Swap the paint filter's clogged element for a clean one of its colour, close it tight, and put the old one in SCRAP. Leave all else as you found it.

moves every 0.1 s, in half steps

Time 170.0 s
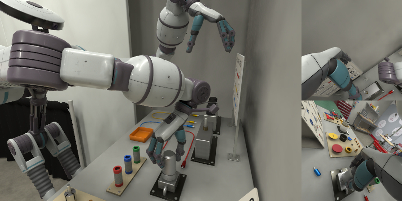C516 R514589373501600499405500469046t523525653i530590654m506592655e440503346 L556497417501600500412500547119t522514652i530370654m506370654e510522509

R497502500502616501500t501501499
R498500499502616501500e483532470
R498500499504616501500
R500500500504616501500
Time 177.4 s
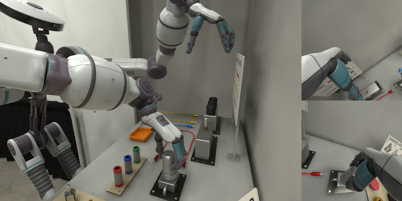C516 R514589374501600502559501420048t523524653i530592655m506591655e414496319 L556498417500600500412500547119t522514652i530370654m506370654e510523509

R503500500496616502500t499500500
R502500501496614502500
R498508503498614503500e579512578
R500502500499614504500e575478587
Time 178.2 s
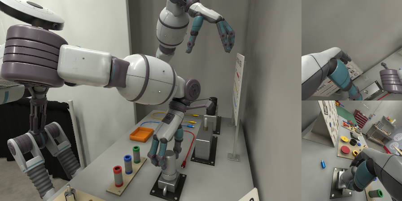C516 R514589374501600500419501442048t522524653i530592655m506592655e439501345 L556498418501600500412500547119t522514652i530370654m506370654e510522509

R500500497500616503500
R498500499502616501500
R498500499502616501500
R500498497502614501500e475524464
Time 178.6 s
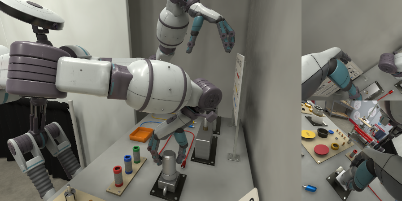C516 R513589373500600499401501517047t522524653i530592655m506592655e440508345 L557498417501600500412500547119t522514652i530370654m506370654e510522509

R500500500502614501500
R500498500503616500500
R500498500504616498500
R498498499506616499500e415498413
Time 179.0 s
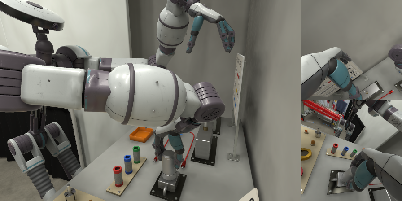C516 R513589373500600498442502581047t522524653i530592655m506592655e431510333 L557498417501600500412500547119t522514652i530370654m506370654e510522509

R498498499506616499500
R498498499504616498500
R499498502504614498500
R499496502505580496500
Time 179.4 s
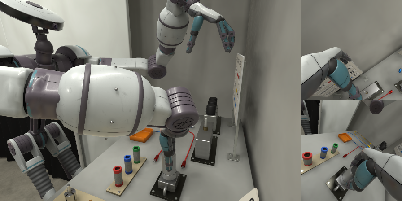C516 R513589374498600498516502599047t522524653i530592655m506592655e414506318 L556498417501600500412500547119t522514652i530370654m506370654e510522509

R499498502505538496500
R502500501
hold
hold
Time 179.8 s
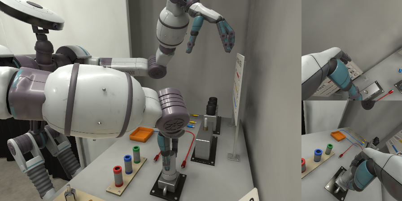C516 R513589374500600500524500597047t522524653i530592655m506592655e409505314 L557498417500600500412500547119t522514652i530370654m506370654e510522509

hold
hold
hold
hold
R500500500
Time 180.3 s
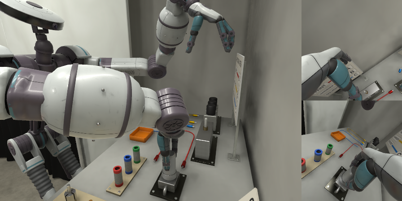C516 R513589374500600500524500597047t522524653i530592655m506592655e409505314 L556498417501600500412500547119t522514652i530370654m506370654e510522509

hold
hold
hold
Rt500503500i500497500m500497500
R500500500500498500500t500505500i500495500m500494500
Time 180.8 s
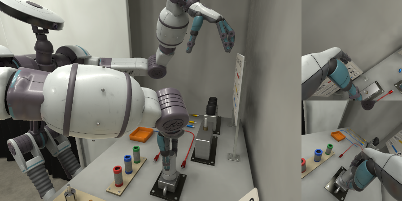C516 R513589374500600500524500597044t522526653i530590655m506590655e409505314 L556498417501600500412500547119t522514652i530370654m506370654e510522509

R500500500500496500500t500505500i500495500
R500500500500496500500t499500500i500500499m500498500
R500500500500492500500t500509498i500494499m500497499
R501500498500482500500t501519495i500487497m500494497
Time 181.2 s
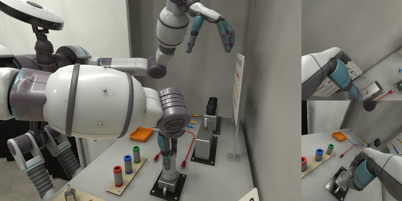C516 R513589374500600500519500598040t522528653i530589655m505587655e409506315 L556498417501600500412500547119t522514652i530370654m506370654e510522509

R501500498498448499500t502527493i499482496m501492497e543512529
R500500500498412499500t501525494m501492497
R500500500497390500500i499482496m501490497
R502500501498386503500
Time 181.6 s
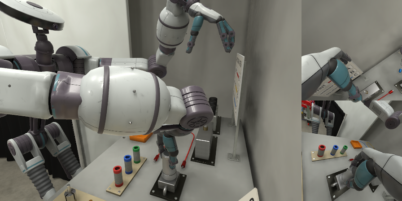C516 R513589373501600501461500592038t522529653i530588655m505587654e421510323 L557498417501600500412500547119t522514652i530370654m506370654e510522509

R502500501496384502500
R500500500497384500500e580494587
R500500500496384499500
R500500500494386501500
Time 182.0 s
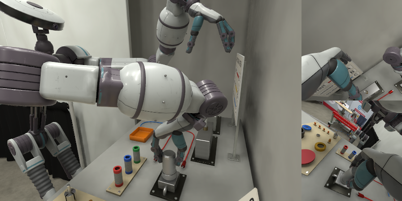C516 R513589373501600502407500537038t521528653i530587654m505586654e436510339 L557498417500600500412500547119t522514652i530370654m506370654e510522509

R500502500494384501500
R500502500494384501500t502526493m501492498e526468539
R500502500496384499500
R499502502496384499500
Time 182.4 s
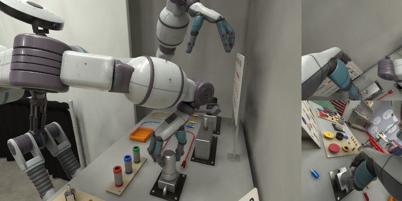C516 R514589373500600501409500460038t522528653i530587654m506586654e441504346 L556498418500600500412500547119t522514652i530370654m506370654e510522509

R497502500497384498500e489450492
R498502499498384499500
R498502499498384499500
R498502499498386499500e455450457
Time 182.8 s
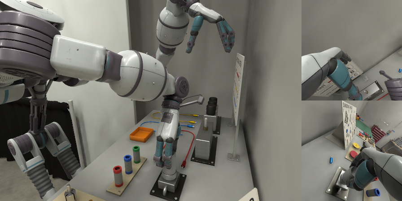C516 R514589374499600500465500406038t522528653i530587654m506586654e437495343 L556498418500600500412500547119t522514652i530370654m506370654e510522509

R498502499500386497500
R498502499500384497500
R497502498501384498500e426462433
R497500498501384498500
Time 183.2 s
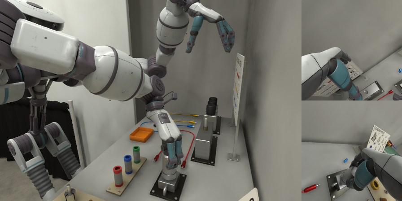C516 R514589374499600500541500409038t523528653i530587654m506586654e426487332 L556498417501600500412500547119t522514652i530370654m506370654e510523509

R497500498501384498500
R497498498502384497500e407492427
R497498498502390497500
R497496498504396498500
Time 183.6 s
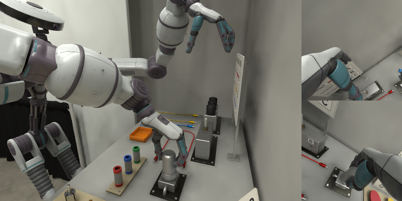C516 R514589374499600498593500463038t523528653i530587655m506586655e410484319 L556498417501600500412500547119t522514652i530370654m506370654e510523509

R497496498504412498500e440498460
R498496499504428498500e461482481
R498494499503440500500e480464500
R498494499503444500500
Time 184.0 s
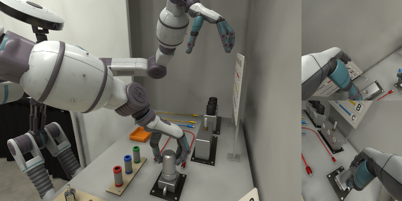C516 R513589374499600499599501512038t523529653i530588655m506586655e402481315 L556498417500600500412500547119t522514652i530370654m506370654e510523509

R498492499503458500500e492476504
R500494497504478498500
R500494500501492498500t499525493
hold
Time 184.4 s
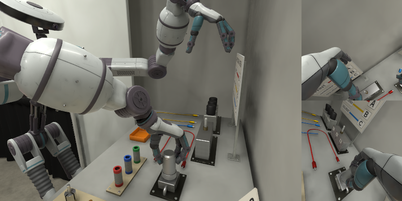C516 R513589374500600500596500527038t523529653i530588655m506586655e402479316 L556498417501600500412500547119t522514652i530370654m506370654e510522509

R500494500
Rt499519496i500487497m500494498
R500496500502502501500t500507499i500496499m500498499e495508494
R500498500500506500500t500499500i500501500m500501500e496514492
R498500499500510500500e494522488
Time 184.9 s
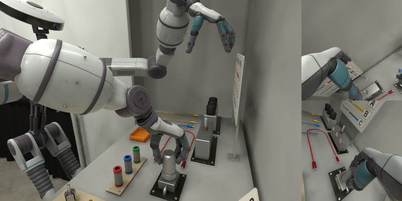C516 R513589374499600500597501525040t523527654i531589655m505587655e401480315 L556498417500600500412500547119t522514652i530370654m506370654e510522509

R500500500500516500500i499501500m500501500e494524488
R497506500502536501500t500500499m500501500e492554477
R500504500500558500500t500498500i500502500m500503500e496582475 Le501504498
R501500498500574500500t500496500i500503500m500504500e508578486
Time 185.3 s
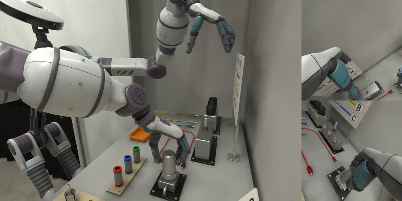C516 R513589374499600500600501502044t523526653i530591655m505590655e400490311 L556498417501600500412500547119t522514652i530370654m506370654e510522509

R501500498498586499500t500497500i500503500
R502498501498600499500i500501500
R501504506498610499500i500499500
R504502505497614500500t499500500e592508563
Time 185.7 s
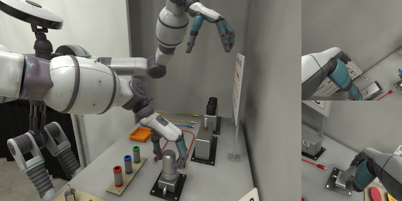C516 R513589373500600502580501440049t523523653i530593655m505593655e409497316 L556498417501600500412500547119t522514652i530370654m506370654e510522509

R503502502496614502500
R503500500498614503500t499501500m500499499
R500498500498616503500e584520575
R499500502498616503500i500499500e583482589
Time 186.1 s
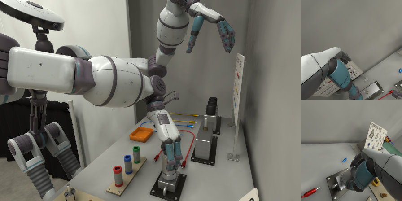C516 R514589373501600502514502401048t521523653i530593655m505592654e425501329 L557498417501600500412500547119t522514652i530370654m506370654e510522509

R500500503496614505500e579454598
R504496501498614503500e568462590
R500498500499616504500
R500500497500616503500e536536539
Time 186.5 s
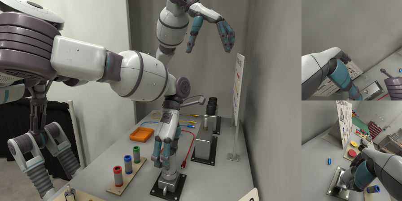C516 R514589374501600500440501420047t521524653i530592655m505592654e438496344 L556498418500600500412500547119t522514652i530370654m506370654e510522509

R500500497500616503500
R501500498500614503500
R497502500500614503500
R498500499502616501500e487532478
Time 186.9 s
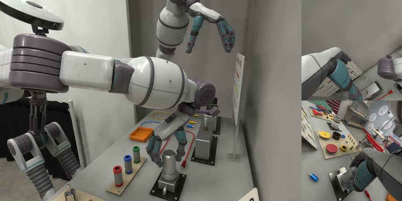C516 R513589373500600499401500487047t521524653i530592655m505592654e440506346 L556498417501600500412500547119t522514652i530370654m506370654e510522509

R498498499503616500500
R500500497503616500500
R498500499504616501500
R500498500504616501500
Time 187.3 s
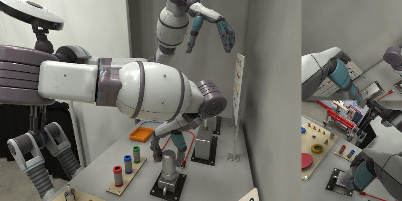C516 R513589373500600498421501561047t521524653i530592655m505592654e434510337 L556498417501600500412500547119t522514652i530370654m506370654e510522509

R500498500504616498500
R500498500504616498500
R500496500504616498500
R499498502504612498500
